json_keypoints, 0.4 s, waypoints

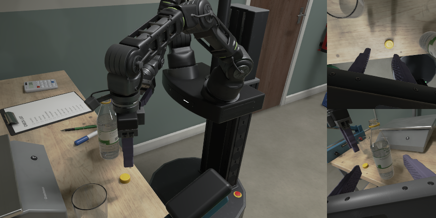R 510 156 137, 76 58 -28, 61 -79 0, 100. L 602 380 113, 0 0 -100, -34 -94 0, 53. Camera 828 916 581, -46 -74 -49, -86 51 3
{"right": {"points": [418.8, 85.6, 169.8, 473.8, 203.5, 136.6, 546.9, 108.1, 136.8]}, "left": {"points": [601.3, 380.5, 232.8, 589.4, 346.2, 112.8, 614.1, 414.4, 112.8]}}

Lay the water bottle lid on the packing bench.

{"done": true}
